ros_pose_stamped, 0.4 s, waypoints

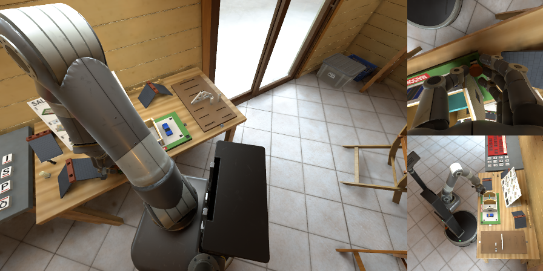R 432 -160 51, 12 -10 -99, 95 31 9, 27, tips 0 -25 176, 30 18 177, 0 26 178, -30 19 177. Base. Head -80 57. Camera -48 87 811, 9 -54 -83, -99 -17 0
pose: {position: {x: 0.4318, y: -0.1602, z: 0.0511}, orientation: {x: 0.586, y: 0.806, z: -0.004, w: 0.080}}
gripper: {position: 0.0274}
thumb: {thumb_x: 0.0000, thumb_y: -0.0250, thumb_z: 0.1755}
index: {index_x: 0.0303, index_y: 0.0178, index_z: 0.1768}
middle: {middle_x: 0.0000, middle_y: 0.0257, middle_z: 0.1781}
ring: {ring_x: -0.0303, ring_y: 0.0186, ring_z: 0.1769}
base: {forward: 0.0000, left: 0.0000, turn_left: 0.000}
head: {pan: -1.401, tilt: 0.988}

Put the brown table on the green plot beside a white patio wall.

pose: {position: {x: 0.4316, y: -0.1616, z: 0.0485}, orientation: {x: 0.590, y: 0.803, z: -0.005, w: 0.081}}
gripper: {position: 0.0123}
thumb: {thumb_x: 0.0000, thumb_y: -0.0203, thumb_z: 0.1738}
index: {index_x: 0.0303, index_y: 0.0182, index_z: 0.1769}
middle: {middle_x: 0.0000, middle_y: 0.0177, middle_z: 0.1759}
ring: {ring_x: -0.0303, ring_y: 0.0185, ring_z: 0.1770}
base: {forward: -0.0001, left: 0.0000, turn_left: 0.000}
